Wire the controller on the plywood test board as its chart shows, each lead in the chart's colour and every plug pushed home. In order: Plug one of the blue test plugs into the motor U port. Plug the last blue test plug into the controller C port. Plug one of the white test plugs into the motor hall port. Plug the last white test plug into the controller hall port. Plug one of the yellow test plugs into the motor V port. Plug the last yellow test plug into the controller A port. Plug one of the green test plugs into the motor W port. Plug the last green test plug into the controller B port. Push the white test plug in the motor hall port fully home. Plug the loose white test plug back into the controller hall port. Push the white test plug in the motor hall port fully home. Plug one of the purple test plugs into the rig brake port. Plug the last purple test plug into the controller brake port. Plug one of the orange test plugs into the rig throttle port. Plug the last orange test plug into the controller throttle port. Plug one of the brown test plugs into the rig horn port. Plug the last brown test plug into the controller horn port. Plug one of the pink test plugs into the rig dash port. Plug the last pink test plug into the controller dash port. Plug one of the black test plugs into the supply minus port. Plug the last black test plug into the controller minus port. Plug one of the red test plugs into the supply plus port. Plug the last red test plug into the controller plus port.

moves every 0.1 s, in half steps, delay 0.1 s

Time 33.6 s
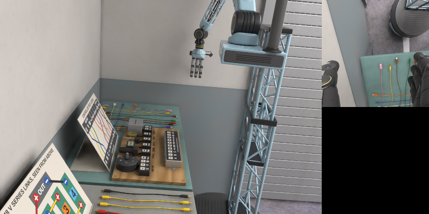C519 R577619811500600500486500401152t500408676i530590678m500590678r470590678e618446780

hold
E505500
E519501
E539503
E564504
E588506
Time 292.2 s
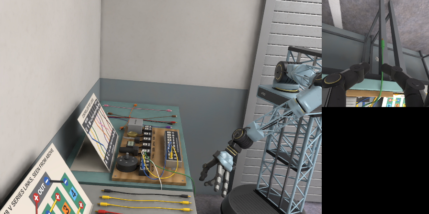C519 R575706586440577478535500406022t500476676i530625657m500522678r470625657e698572585

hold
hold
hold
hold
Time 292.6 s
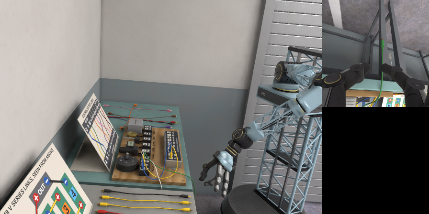C519 R575706586440577478535500406022t500476676i530625657m500522678r470625657e698572585

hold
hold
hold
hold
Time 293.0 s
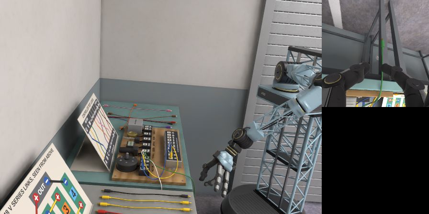C519 R575706586440577478535500406022t500476676i530625657m500522678r470625657e698572585

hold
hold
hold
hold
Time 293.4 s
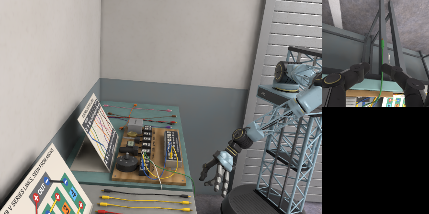C519 R575706586440577478535500406022t500476676i530625657m500522678r470625657e698572585

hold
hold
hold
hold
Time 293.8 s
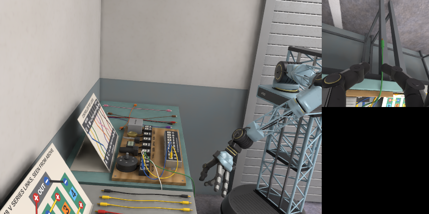C519 R575706586440577478535500406022t500476676i530625657m500522678r470625657e698572585

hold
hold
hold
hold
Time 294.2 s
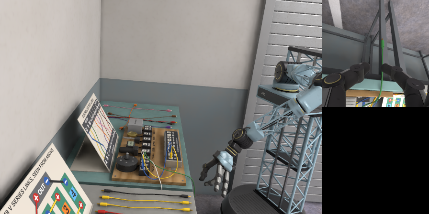C519 R575706586440577478535500406022t500476676i530625657m500522678r470625657e698572585

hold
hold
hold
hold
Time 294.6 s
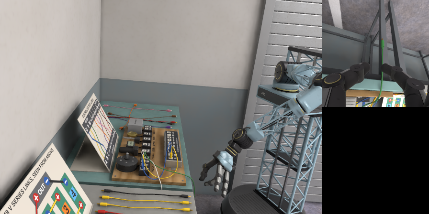C519 R575706586440577478535500406022t500476676i530625657m500522678r470625657e698572585

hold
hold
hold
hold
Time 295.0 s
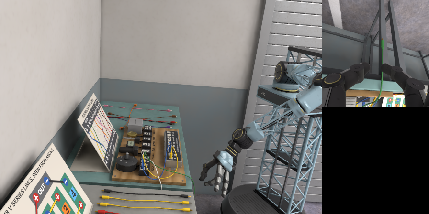C519 R575706586440577478535500406022t500476676i530625657m500522678r470625657e698572585

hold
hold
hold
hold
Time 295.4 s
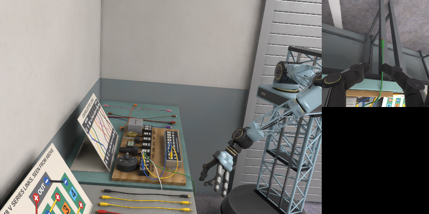C519 R575706586440577478535500406022t500476676i530625657m500522678r470625657e698572585

R494516493501500498500t500498500m500501500
R488534484503498497500t500496500m500503500
R482550478503498495500
R481554474502498493500
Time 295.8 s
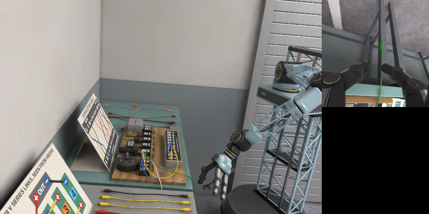C519 R573711583441578478536501407026t500474676i530625657m500524678r470625657e695574585

R479556472502498493500
R477556475504496493500m500501500
R478558477
R474554478501498496500
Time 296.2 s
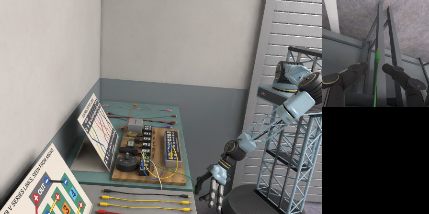C519 R568724578445581480537502407029t500472676i530625657m500525678r470625657e683579586

R476546485
R477532491
R491518496
R498506499
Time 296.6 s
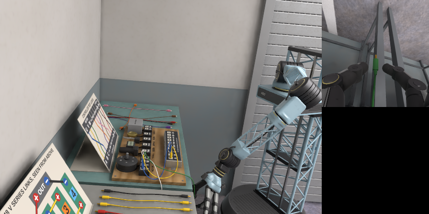C519 R563733575447582480538502407030t500472676i530625657m500526678r470625657e675586587

hold
hold
R500496500t500504500m500497500
R501494498t500506500m500495500
hold
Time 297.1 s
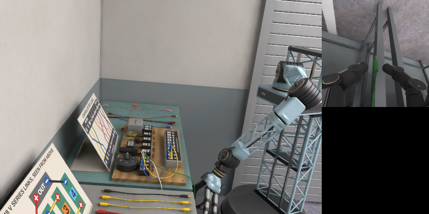C519 R563733574447582480538501407029t500473676i530625657m500525678r470625657e674587588

Rt500506500m500495500
Rt500506500m500495500
Rt500506500m500495500
Rt500506500m500495500
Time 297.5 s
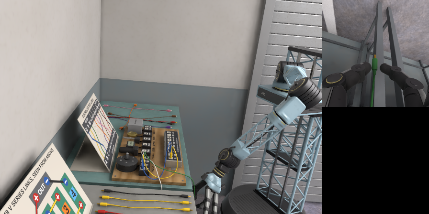C519 R563733574447582479538501407016t500480676i530625657m500519678r470625657e674586588

Rt500506500m500495500
Rt500504498m500494498
R500496502t500512494i500496504m500481491r500495505
R510480506t500519490i500493506m500469483r500493506
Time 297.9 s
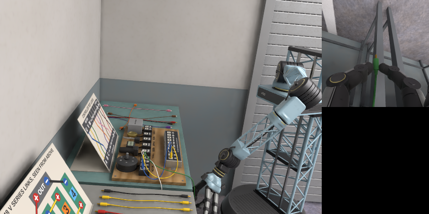C519 R563733574447582479538501407009t500484677i530625657m500517679r470625657e674586588

R523460509t500522489i500493506m500466481r500493506
R534434514i500492506m500466481r500492506e540444494
R540412519500496500500i500492506m500466482r500492506e545424497
R529392526498488500500i500492506r500492506e534404506
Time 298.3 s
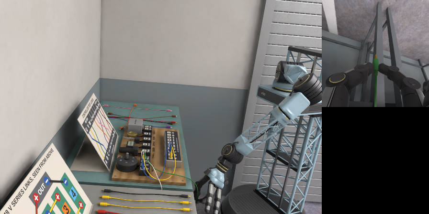C519 R568724576447582479538501407006t500486675i530617663m500515677r470617663e680579587

R512378532496480501500i500492505r500492505e518398514
R497374536496474499500i500492505r500492505e497398521
R488372536496470499500i500493504r500492505
R483372537494468500500i500492504r500492505
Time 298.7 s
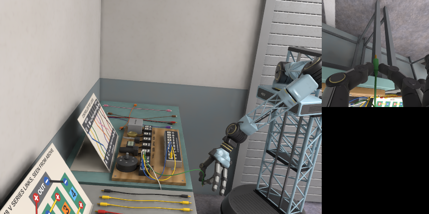C519 R572699582450581470550499413006t500486675i530607670m500515677r470607670e685559589

R477372539494468500500e461398543
R459380541492466500500i500494503r500497501e441414546
R437396545492466500500i500494503r500499500
R407424550494468500500
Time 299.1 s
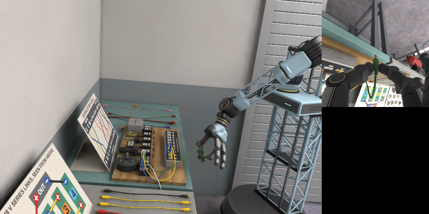C519 R567673590458579455569496428006t500486675i530600674m500515677r470600675e677538597

R388450548494468500500r500497501
R380468546494470501500e371522546
R380478546494472501500r500496502e375536545
R403506534494480500500e392546539
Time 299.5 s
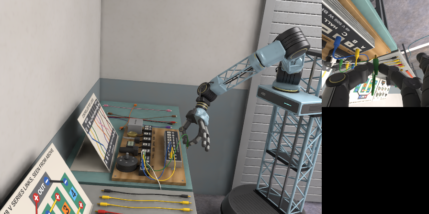C519 R546660599469577444584493446006t500486675i530595676m500515677r470597675e653535607

R431536521496488499500e418554527
R460552506498494500500e449554511
R481546499499498502500
R493528498
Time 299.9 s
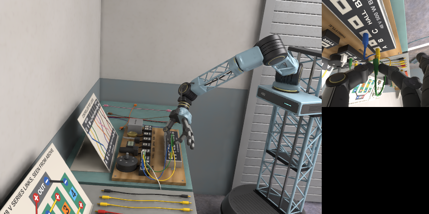C519 R531666604477576439589492455006t500486675i530595676m500515677r470595676e635545613

hold
hold
hold
R500506502
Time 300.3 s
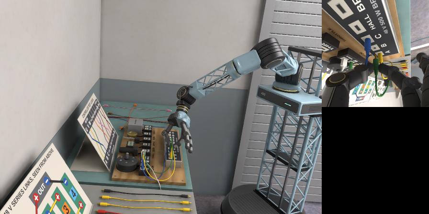C519 R530669604476575438589492455006t500486675i530595676m500515677r470595676e633548613

R500510502502500501500
R500514502
R500514502502500501500
R500514502
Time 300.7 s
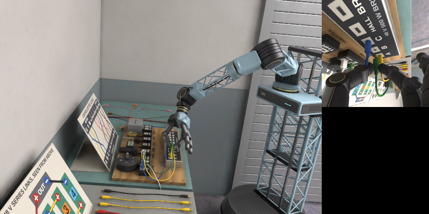C519 R530671604475576439589493455006t500486675i530595676m500515677r470595676e634549613

R500512502
R500512502
R500512502
R502512500500500500500
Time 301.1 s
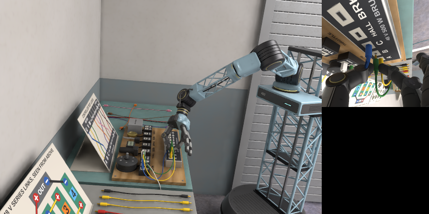C519 R529673604475576440589494455006t500486675i530595676m500515677r470595676e633551612

R502510500
hold
hold
R502506500
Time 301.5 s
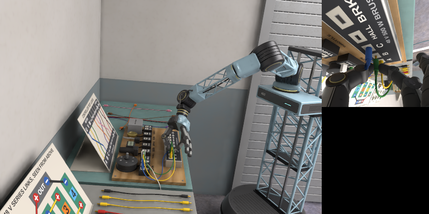C519 R530675604475576440589495456006t500486675i530595676m500515677r470595676e633552612

hold
hold
R500512500
R502520500
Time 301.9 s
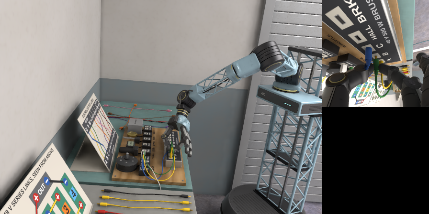C519 R530675604475576440589494456006t500486675i530595676m500515677r470595676e633552612

R502524500
R502524500
R502526500
R500528500
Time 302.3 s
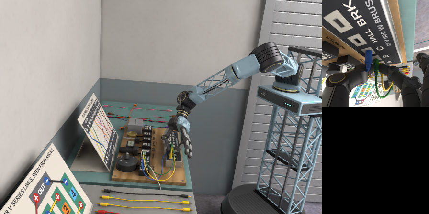C519 R530677604475576440589495455006t500486675i530595676m500515677r470595676e632553612

R500522500
hold
hold
R502510500
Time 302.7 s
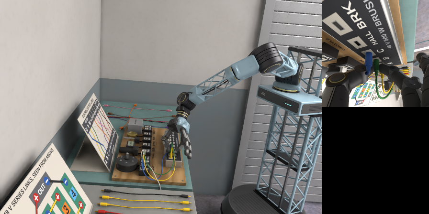C519 R529678604475576440589494456005t500486674i530595676m500515677r470595676e632554612

R502500500e507502494
R502496500
R502494500
R500494500
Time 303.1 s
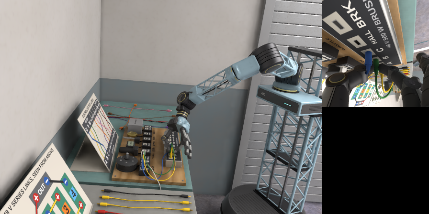C519 R530677604475576440589494455006t500486675i530595676m500515677r470595676e633554612

hold
hold
R500496500m500467482
R500498500t500514493i500507496m500475488r500507496
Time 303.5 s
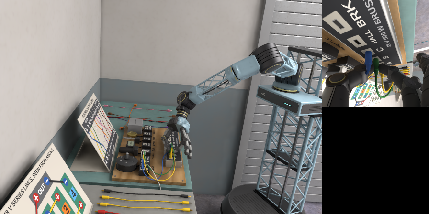C519 R530677604475576440589494456006t500486675i530595676m500515677r470595676e633554612

R500500502t500501498i500517491m500493496r500520488
Rt500491501i500522487m500505500r500521487
Rt500490501i500519487m500507501r500516490
R502498501t500490501i500513490m500508501r500513490
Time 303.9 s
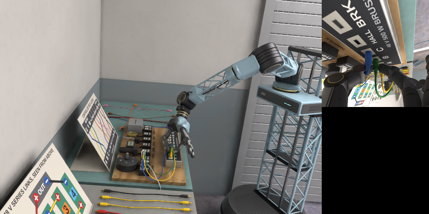C519 R530677604475576440589494456012t500482675i530613666m500517677r470613666e632554612

R503492505t500492501i500509492m500505501r500510492
R504482509m500502500
R506468515t500499500m500499500
R509454520t500502500m500499500
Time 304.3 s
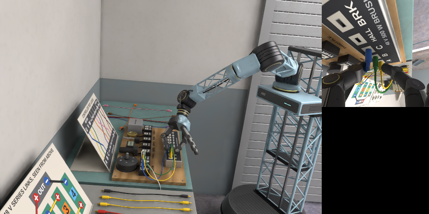C519 R530674606475576440589494455026t500473676i530624658m500523678r470624657e633552612

R512434530506504499500
R515420537513510495500t500503500e543436500
R514416521522520490500e566438486
R508422498532528486500t500501500e576440483
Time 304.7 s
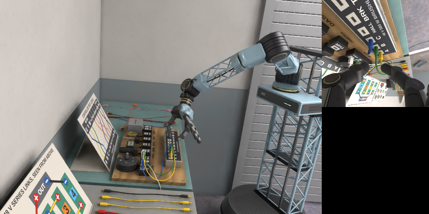C519 R533662612474579444588495452024t500475676i530624657m500522678r470625657e638541613

R501438477531532484500e569460481
R494454468525534485500
R492472459519536487500
R490484445515538486500
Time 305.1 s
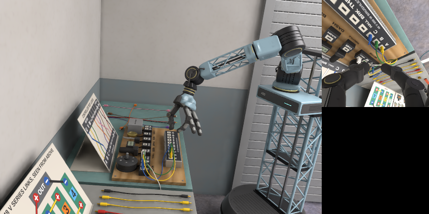C519 R533648608473591469572498431023t500476676i530624657m500522678r470625657e652533609

R491494438511540487500e530568455
R488496437509542487500e525586452
R490498435509542485500e510576467
R487496433507542486500e493560481
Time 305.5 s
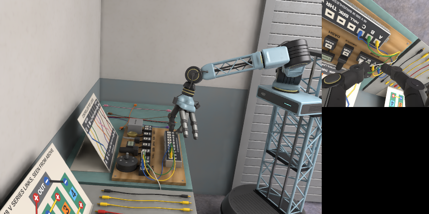C519 R531646596476596485547498412023t500476676i530624657m500522678r470625657e659545600

R486496437507542486500
R486502437507544486500
R485510440502546485500
R483516449499548486500
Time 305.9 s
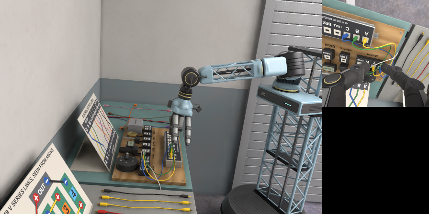C519 R528646582483598497516500401023t500476676i530624657m500522678r470625657e655558598

R481520455497550486500
R481524457497550486500
R479526458497550486500
R480522462495544489500
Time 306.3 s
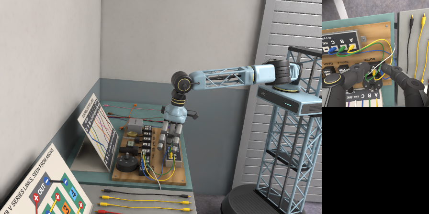C519 R524650572492600501479500402023t500476676i530624657m500522678r470625657e642568602

R484520467496538491500
R487514474496530493500
R491510482495522495500
R495506489495512497500
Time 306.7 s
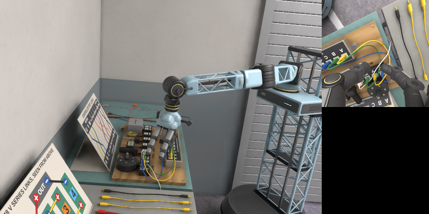C519 R521654565499600502454501411023t500476676i530624657m500522678r470625657e629576609

R499502494
hold
hold
hold
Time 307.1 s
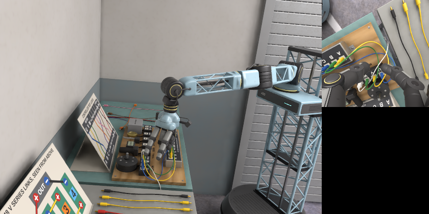C519 R520655564500600500451500413023t500476676i530624657m500522678r470625657e626577611

hold
Ri500492507r500493506
Ri500487510r500488510
Ri500487510r500487510
Ri500487509r500487509
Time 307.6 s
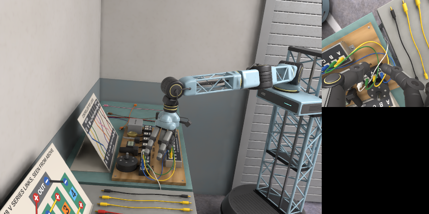C519 R520655564500600500451500413023t500476676i530619662m500522678r470620661e627577611

Ri500486508r500490507
Ri500488507r500491506
Ri500491505r500493504
Ri500492503r500497501
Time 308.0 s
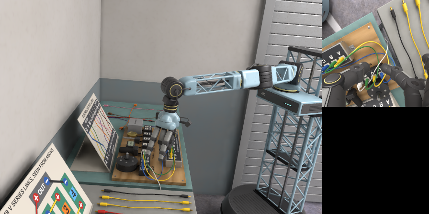C519 R520655564500600500451500413023t500476676i530602672m500522678r470606671e627577611

Rr500498500
Ri500496501r500497501
Ri500495502r500495502
Ri500494502r500494503
